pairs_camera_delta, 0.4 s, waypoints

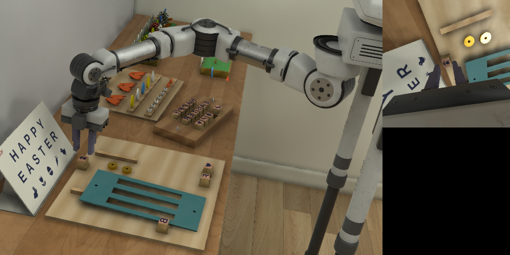R -281 53 1480, -13 87 48, 95 24 -18, 30. Base. Camera 1661, 13 -87 -48

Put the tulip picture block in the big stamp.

position x=-4 y=+29 z=+16 rotation rx=+0.4 ry=-2.4 rz=-1.2 | base forward=+0 left=+0 turn_left=+0.0
